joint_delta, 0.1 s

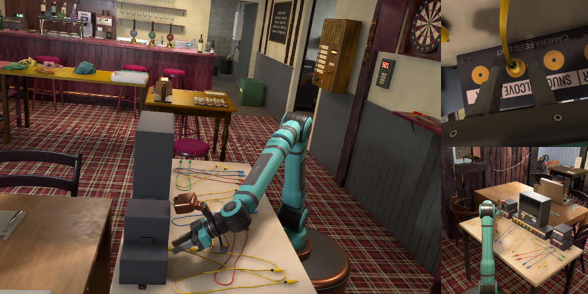R joints -44 21 96 -67 48 96, 796 491 46, 81 -17 -56, 20 98 -1, 31. Camera 1055 1527 767, -32 -89 -32, -95 30 12

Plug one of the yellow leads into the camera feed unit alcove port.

R500500500502501498504
